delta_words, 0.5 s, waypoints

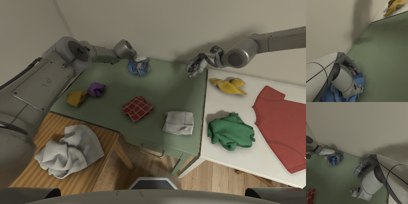R 183 440 511, -58 82 -4, 5 8 100, 36, tips 14 24 134, 25 77 136, 6 76 136, -11 77 131. L -63 595 693, 0 100 0, -73 0 -68, 32, tips 15 -26 134, 25 -74 135, 6 -75 135, -11 -75 131. Base. Head 0 53. Camera 1394, 0 80 59, 100 0 0

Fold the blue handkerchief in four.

R right 0 close 1t500500500i500501499m500500500r500501501 L down 5 tipaway 0 close 5t501496500i500503500m500503500r500503500 B500500500 E500500
